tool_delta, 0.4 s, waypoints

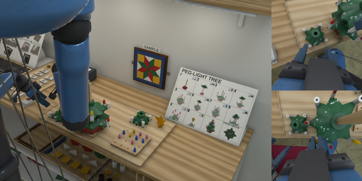R -284 815 1204, 10 96 26, 92 0 -38, 12. L -435 848 1264, 52 81 28, 47 0 -88, 62. Base. Camera 989, 2 52 85, 100 -4 0

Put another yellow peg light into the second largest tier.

R501499496500500500513 L500500500 B501500500
